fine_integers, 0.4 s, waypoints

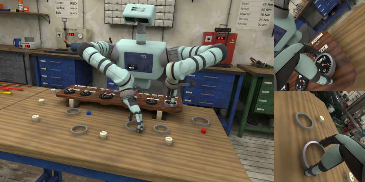R 603 86 14, 0 0 -100, 77 63 0, 74, tips 13 -2 105, 20 86 105, 5 85 105. L 433 231 72, 0 0 -100, 99 16 0, 67, tips 12 0 104, 20 -80 105, 6 -80 105. Base. Camera 1295 215 390, -94 -17 -30, -20 98 6
60325,8646,1396,13469,28375,-7,7447,1282,-152,10514,2036,8578,10529,474,8532,10544,43333,23127,7166,20334,23924,5,6691,1216,-21,10435,2024,-7988,10525,574,-7955,10489,0,0,0

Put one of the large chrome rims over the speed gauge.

60348,8661,1569,13479,28379,-22,5947,1284,1598,10609,1929,7365,10728,483,7573,10554,43344,23083,8933,20336,23925,3,6808,1313,99,10432,2018,-8013,10521,573,-7946,10488,7,-2,-3
